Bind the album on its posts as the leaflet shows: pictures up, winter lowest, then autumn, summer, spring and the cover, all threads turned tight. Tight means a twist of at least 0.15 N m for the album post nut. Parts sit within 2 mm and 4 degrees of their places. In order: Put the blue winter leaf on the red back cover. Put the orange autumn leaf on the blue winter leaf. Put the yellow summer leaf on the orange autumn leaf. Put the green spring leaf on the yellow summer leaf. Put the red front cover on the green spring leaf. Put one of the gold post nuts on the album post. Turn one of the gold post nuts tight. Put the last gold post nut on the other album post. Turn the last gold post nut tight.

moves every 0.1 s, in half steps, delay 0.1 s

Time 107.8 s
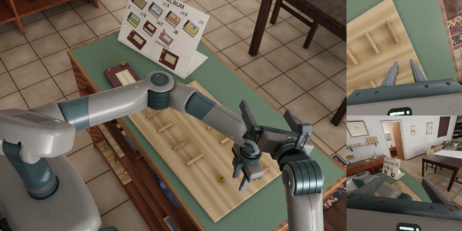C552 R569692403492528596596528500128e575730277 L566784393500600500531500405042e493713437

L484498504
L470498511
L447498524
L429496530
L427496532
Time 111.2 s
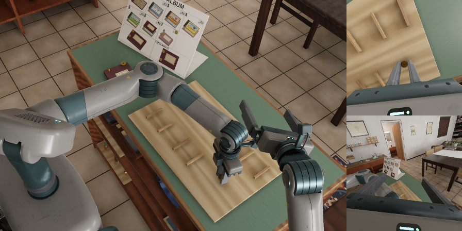C552 R569692403492528596596528500128e575730277 L551786399500600500531500405024e484715452

L438432574500466500500e442458570
L419462592500456502500e422474584
L409486605500452502500
L405500607500450502500
L405502609500450502500
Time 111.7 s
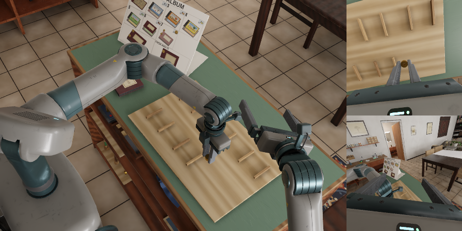C552 R569692403492528596596528500128e575730277 L538777416501600500555500417024e472708466

L403502609500448502500
L403502609500448502500
L403502609500448502500
L405502611500450500500
L405502611500450500500
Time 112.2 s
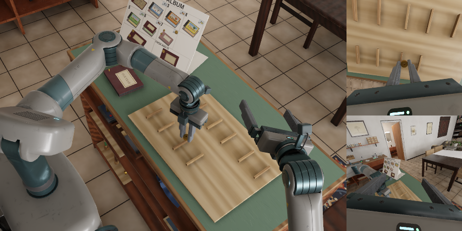C552 R569692403492528596596528500128e575730276 L518778438500600500582500443024e449709483

L405502609500450500500e379496546
L405502609500450502500
L405502609500450502500
L405500609500450502500
L403502607500450500500
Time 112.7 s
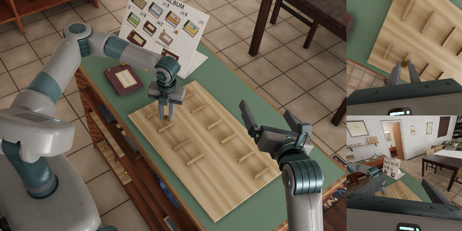C552 R569692403492528596596528500128e575730277 L499778461500600500597500475024e422709492

L403502607500448500500
L405502607500448500500
L407502609500450502500e396494503
Re500500502 L407502609502450502500
L407502609502450500500
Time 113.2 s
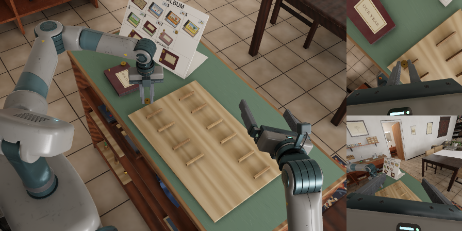C552 R569692403492529596596528500128e575731277 L480779484500600499599500512024e397709495

L405500609502450500500
L403502607500450500500
L405502607500450500500
L407502607500448502500
L407502609502448502500
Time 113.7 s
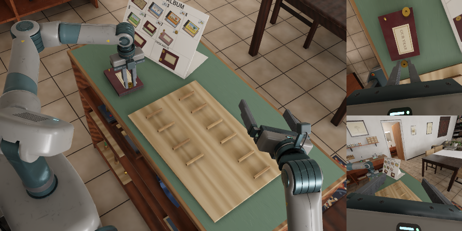C552 R569692404492529596596528500128e575730277 L461780507501600499589500546024e378708493

L407500607502450502500
L413500599502456500500
L422500586502462500500
L440500566502476500500
L457500547
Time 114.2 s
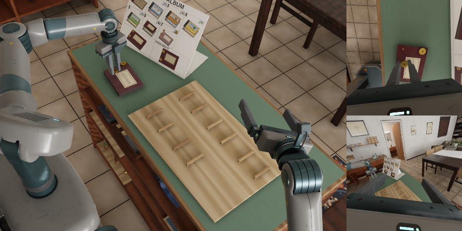C552 R569692404492529595596528500128e575730277 L443781528500600499569500573024e367709490

L475498529
L484498516
L492496506
hold
hold
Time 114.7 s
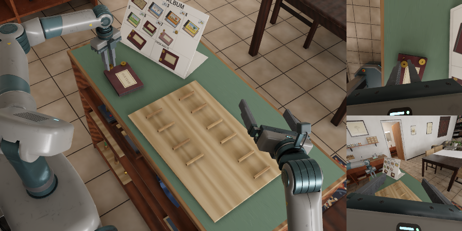C552 R569692404492529595596528499128e575730277 L438781534500600500567500575024e365709490

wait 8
L502496496
hold
hold
hold
L500498496
L498500498
L496502500
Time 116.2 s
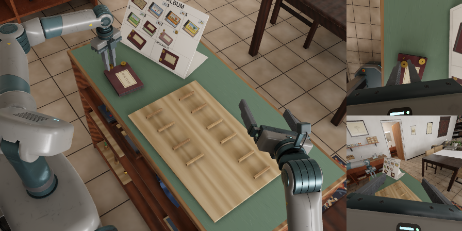C552 R569692404492529595596528500128e575730277 L439781533500600500567500575024e365709490

L492504502
L492506504
L492506504
L492506504
L492506502
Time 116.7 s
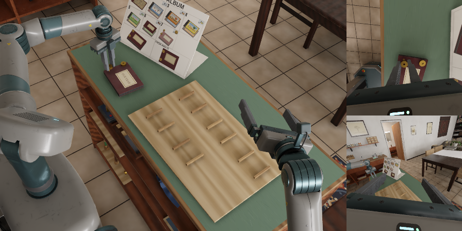C552 R569692404492529595596528500128e575730277 L437782534500600500567500575024e364709490

L494508500
L496510500
L498510498
L500510498
L500508498
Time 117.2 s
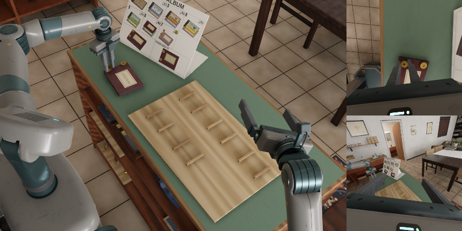C552 R569692404492529595596528499128e575730277 L436785535500600500567500575024e364710490

L500510498
L500498498
hold
hold
hold
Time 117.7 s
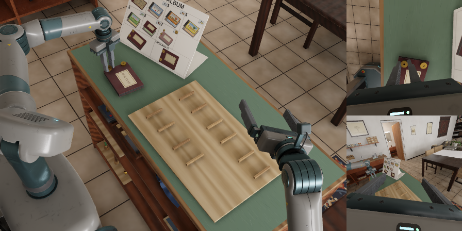C552 R569692404492529595596528499128e575730277 L436785535500600500567500575024e364710490

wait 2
L500494498
L500488496
L506480494
L510476490
L512478488
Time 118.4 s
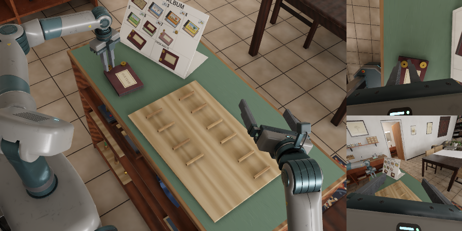C552 R569692404492529595596528499128e575730277 L437783535500600500567500575024e364710490

L512484488
L508490490
hold
L502494496
hold
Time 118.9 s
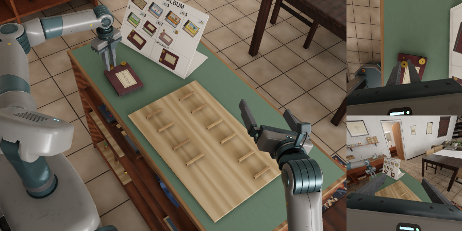C552 R569692404492529595596528500128e575730277 L439781533500600500567500575024e365709490

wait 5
L498498498
L494502500
L492504502
L490506504
L490506504
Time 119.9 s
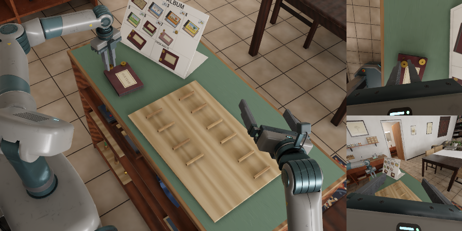C552 R569692404492529595596528500128e575730277 L438782534500600500567500574024e365709490

L490506504
L492504504
L492506502
L494506502
L496508500
